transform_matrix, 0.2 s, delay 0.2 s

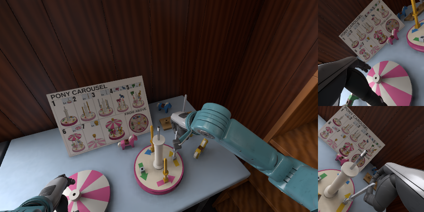R 425 -219 199, 7 0 -100, 100 -2 7, 0, tips 18 35 106, 19 54 108, 5 41 63. L 374 168 122, 0 0 -100, -100 0 0, 96, tips 15 12 123, 21 -106 124, 4 -106 125. Base. Head -22 41. Camera 137 -31 638, 70 -28 -66, -37 -93 0
right matrix: 0.022 0.997 0.071 0.425 1.000 -0.022 -0.005 -0.219 -0.003 0.071 -0.997 0.199; gripper: 0.000; thumb: 0.018 0.035 0.106; index: 0.019 0.054 0.108; middle: 0.005 0.041 0.063
left matrix: 0.000 -1.000 0.000 0.374 -1.000 0.000 0.000 0.168 0.000 0.000 -1.000 0.122; gripper: 0.096; thumb: 0.015 0.012 0.123; index: 0.021 -0.106 0.124; middle: 0.004 -0.106 0.125
base: 0.000 0.000 0.000
head: -0.382 0.722

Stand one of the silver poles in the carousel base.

right matrix: 0.022 0.997 0.071 0.425 1.000 -0.022 -0.005 -0.219 -0.003 0.071 -0.997 0.188; thumb: 0.019 0.040 0.104; index: 0.020 0.048 0.105
left matrix: 0.001 -1.000 -0.001 0.374 -1.000 -0.001 0.000 0.168 0.000 0.001 -1.000 0.122
